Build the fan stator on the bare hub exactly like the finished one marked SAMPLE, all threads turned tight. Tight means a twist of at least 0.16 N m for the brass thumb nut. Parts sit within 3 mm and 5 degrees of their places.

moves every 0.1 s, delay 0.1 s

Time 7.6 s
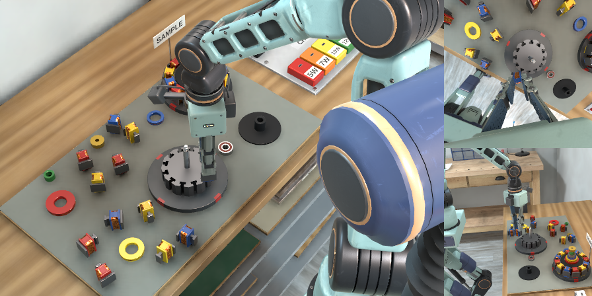C550 R490742442501600500481500598019e546619400

R491504493500489501500
R497507497
R499505500
R500502501500500500500
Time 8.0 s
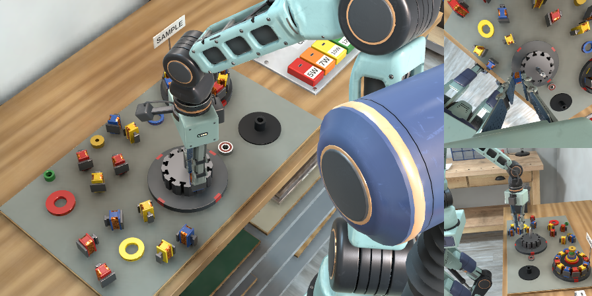C550 R486744439500600500467500594019e546620403

hold
hold
R500499500
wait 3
R500501500
R500502500
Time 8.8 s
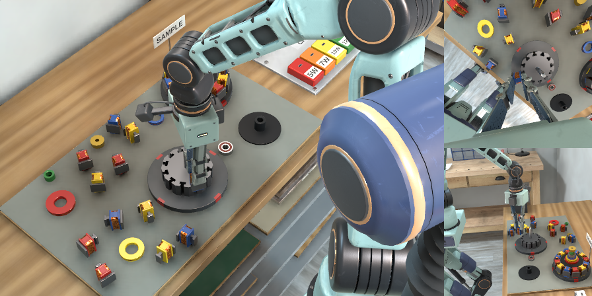C550 R486744439500600500467500594019e545620403

R500504500501500500500
R500505500
R499505500
R499505500
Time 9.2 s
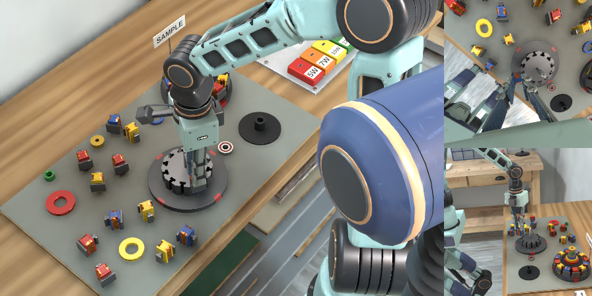C550 R486745439500600501467499594019e545620404

R500505500
R500506500
R500506500
R500506500
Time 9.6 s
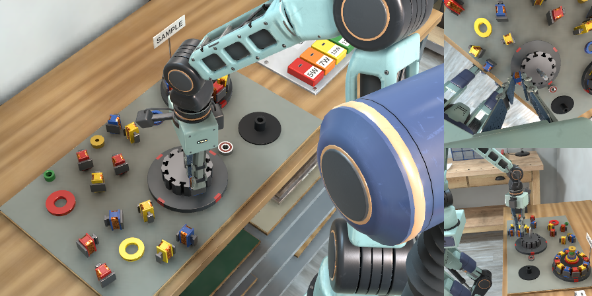C550 R486748439500600501467499594019e544621406

R500506500
R500506500
R500505500
R500505500
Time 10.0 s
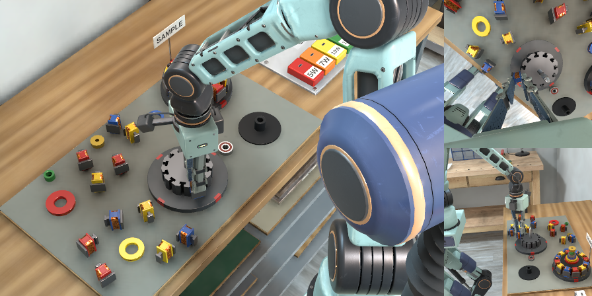C550 R486751439500600501467499594019e544622408

R500505500
R500505500
R500506500
R499505500
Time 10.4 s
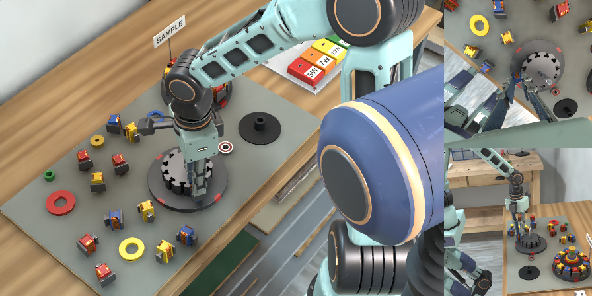C550 R486753439501600501467499594019e543623409

R499503500
hold
hold
R500500500
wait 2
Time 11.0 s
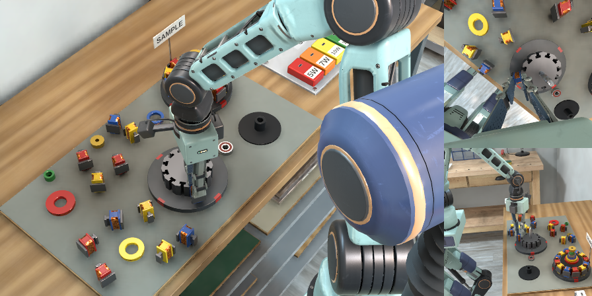C550 R486754439501600501467499594019e542624410

hold
R500500500500500500511
hold
hold
hold
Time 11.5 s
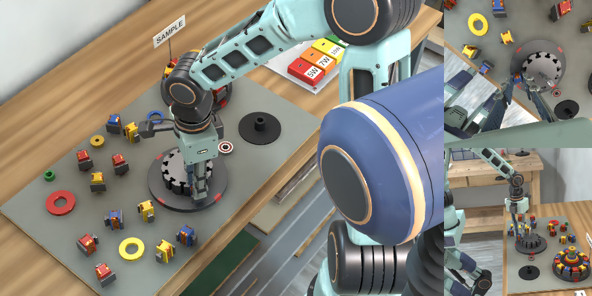C550 R486754439501600501467499594030e543624410

hold
hold
R499492500
R496485499
R486486495500499500500
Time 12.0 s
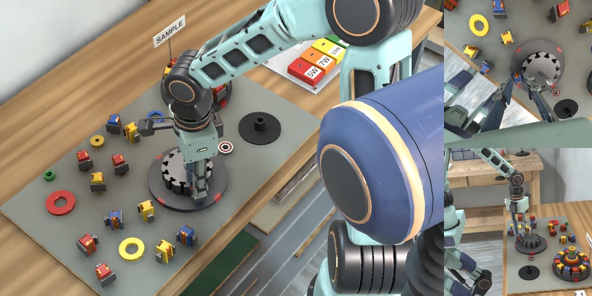C550 R486752439500600501467499594030e543623409

R474492491499497500500
R460497487499496500500
R454499484499496500500
R459502486499496500500
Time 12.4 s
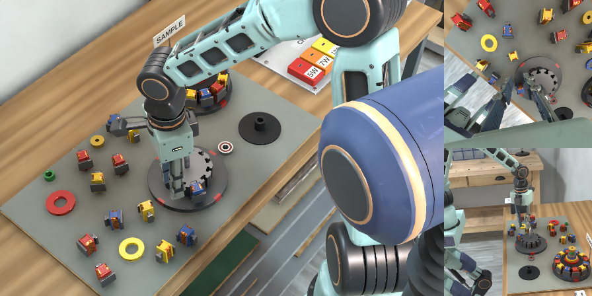C550 R473749435501600500463500593030e539624410

R470505490
R484509495500499501500
R494510498
R499507500
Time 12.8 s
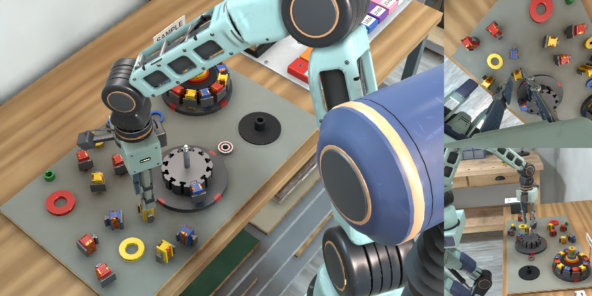C550 R462752431501600500460501591030e530628415

hold
hold
hold
hold
R501504500
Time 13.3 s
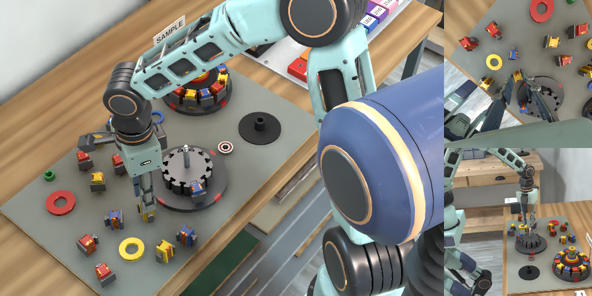C550 R462753431500600500460501591030e529629416

R501509500500499500500
R501511500
R501510499
R500507499
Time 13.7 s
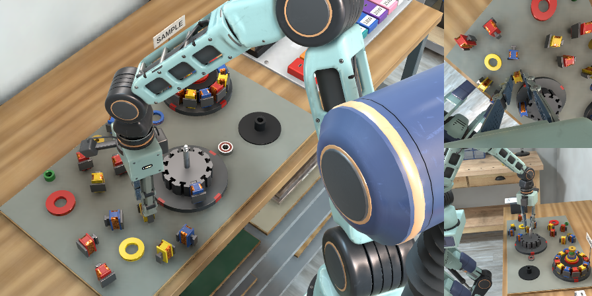C550 R462756431500600500459501591030e528630417

hold
hold
R500500500500500500470
hold
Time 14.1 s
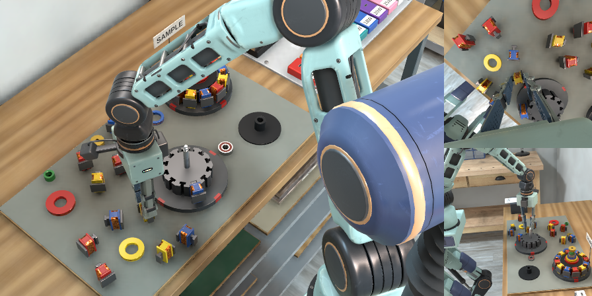C550 R462758431500600500459501591030e527631418

hold
hold
hold
hold
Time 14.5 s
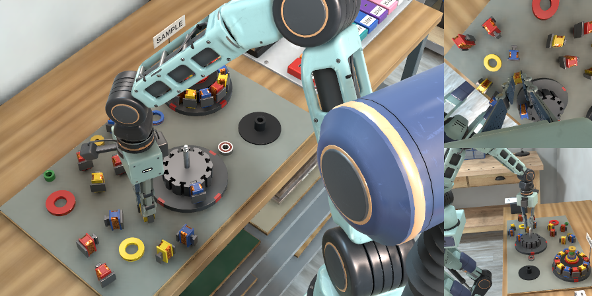C550 R462758431500600499459501591019e527631418

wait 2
R501491504501501500500
R502480510501503500500
R505465524500509500500e518491494
R510455538499515500500
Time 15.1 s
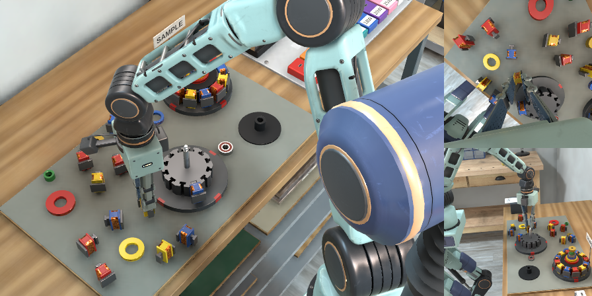C550 R462754433500600501461500592019e529629416

R518456549499521500500
R525464555500525500500
R533481553500526500500
R537499545500523500500
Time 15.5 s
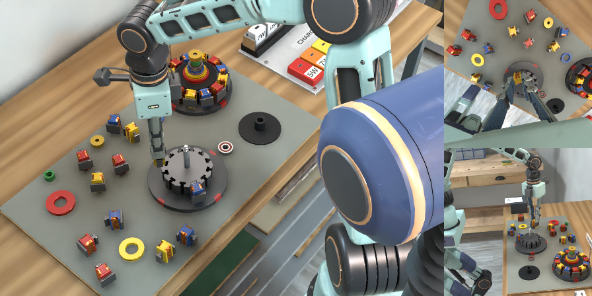C550 R469736453500600499489501599019e537626414

R532514533501517499500
R522522520501511499500
R511521510501506499500
R504514503e502505508
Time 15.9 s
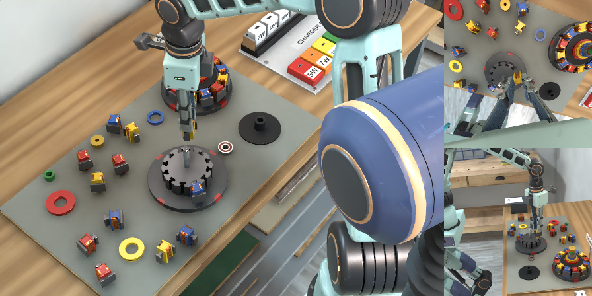C550 R482740468500600499516501599019e541628418

R500506500
R500502500500500500500
hold
hold
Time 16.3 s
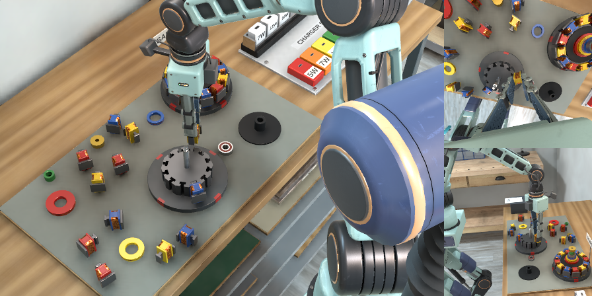C550 R484744468501600500518500598019e541629420

hold
R500500500
R499502500499500501500
R499504500498500501500
R500505500
R500505500
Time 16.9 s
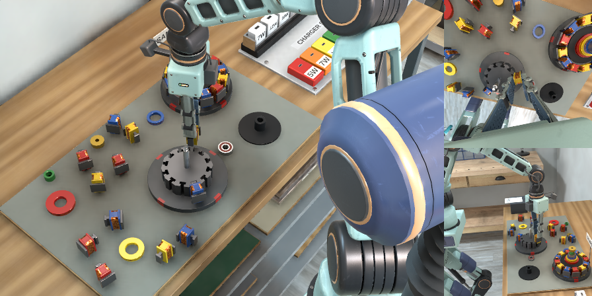C550 R483745468500600498518502598019e542630421

R500505500
R500505500
R500506500
R500506500
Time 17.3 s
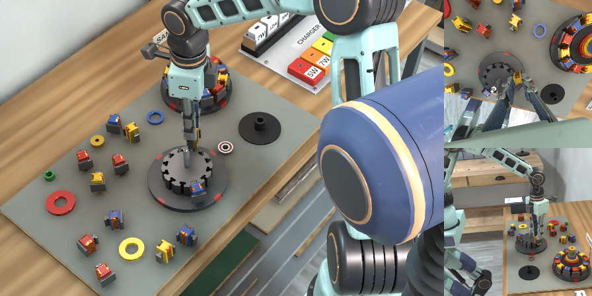C550 R483747469500600498518502598019e541631422

R500506500
R500505500
R500505500
R500505500
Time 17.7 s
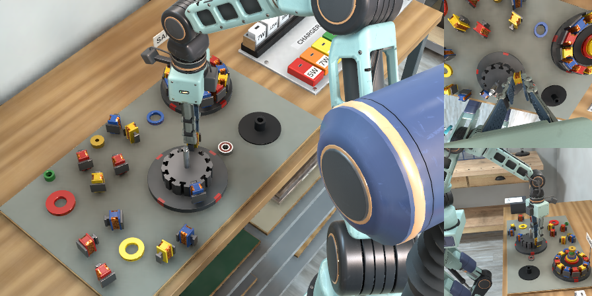C550 R483750468500600498518502598019e541632423

R500506500
R500506500
R500506500
R500505500
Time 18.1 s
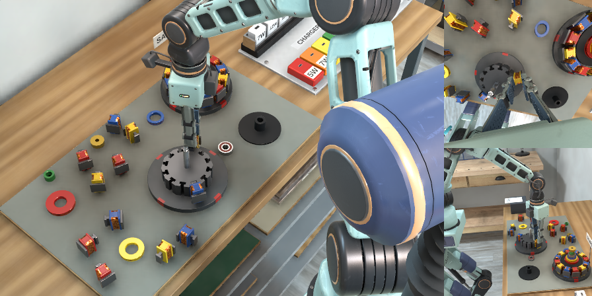C550 R483752469500600498518502598019e540633424

R500505500
R500504500
hold
hold
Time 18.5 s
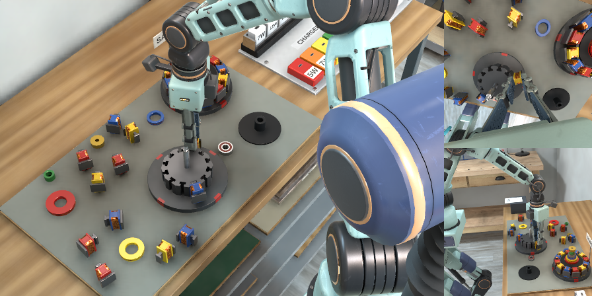C550 R483754469500600498518502598019e540634425

R500501500500500500511
hold
hold
hold
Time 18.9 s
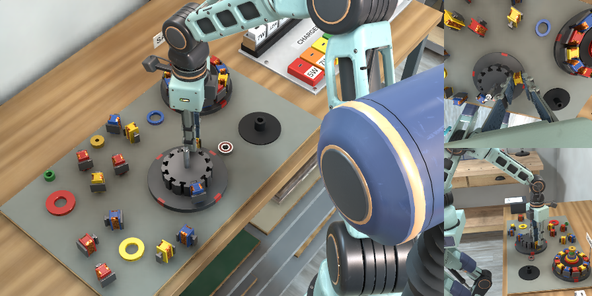C550 R483754469500600498518502598030e540634425

hold
hold
R499492500
R497485501
R490486504
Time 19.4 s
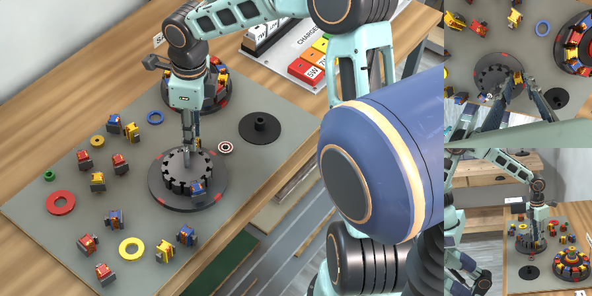C550 R483752469500600498518502598030e540633425

R480492509
R466497515500501500500
R455499520
R449500523501501500500
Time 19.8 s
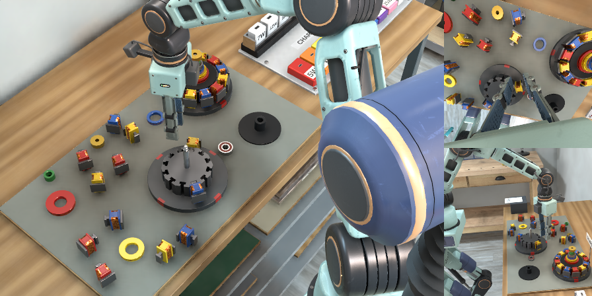C550 R472749473500600498518502598030e535636427

R447500524
R448500523
R454501521502501500500e466535513
R464503517e473530509
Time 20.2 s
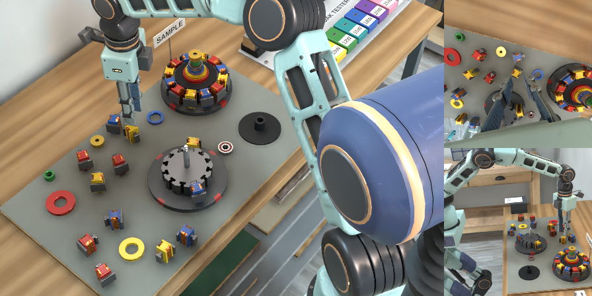C550 R450749483500600498519501598030e519649435

R477506511
R488508506
R496509502
R499506501
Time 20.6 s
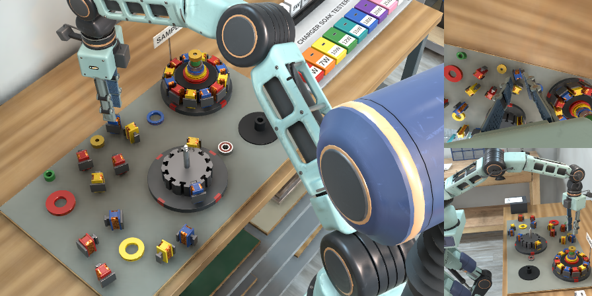C550 R441752487501600500520500598030e510660438

hold
hold
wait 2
R500505500
R500509500
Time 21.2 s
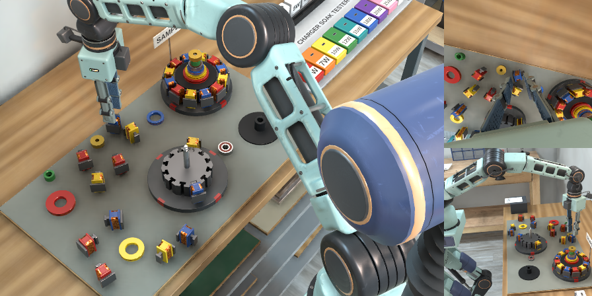C550 R441753487500600500520500598030e510661438

R500511500
R500510500
R500507500
hold
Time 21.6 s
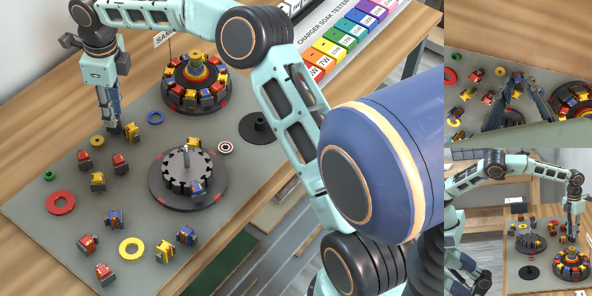C550 R441757487500600500520500598030e509662439

hold
R500500500500500500470
hold
hold
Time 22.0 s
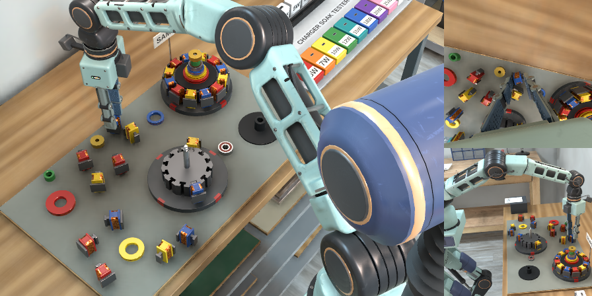C550 R441758487500600500520500598030e509662439

hold
hold
hold
hold
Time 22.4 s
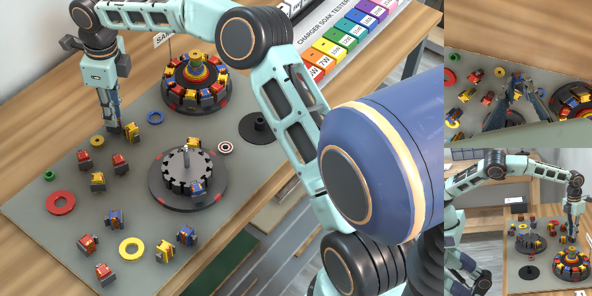C550 R441758488500600500520500598019e509662439

hold
R500492500
R500481499
R501468498500501500500
R503463496500503500500
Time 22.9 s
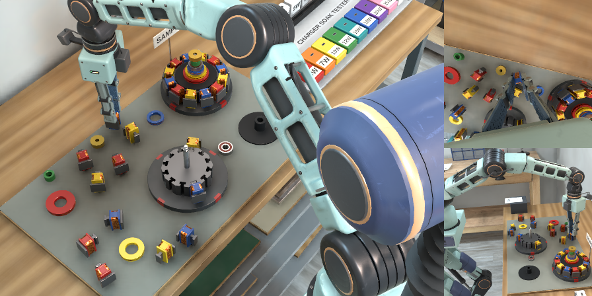C550 R441752487500600500520500598019e510661438

R508474488500509500500
R515489478500517500500
R522497467500525500500
R527498458499531500500
